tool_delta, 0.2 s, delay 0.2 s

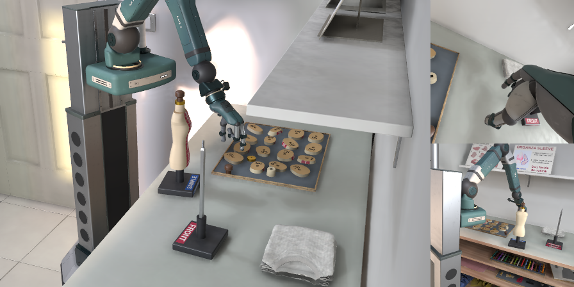R 76 685 1498, 5 100 2, 65 -2 -76, 47, tips 15 4 124, 15 89 126, 6 43 74. Base. Camera 861, 1 42 91, 100 -3 0

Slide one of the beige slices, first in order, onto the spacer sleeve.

R574442538501501482500t500500501i500500500m500500500 B500500500
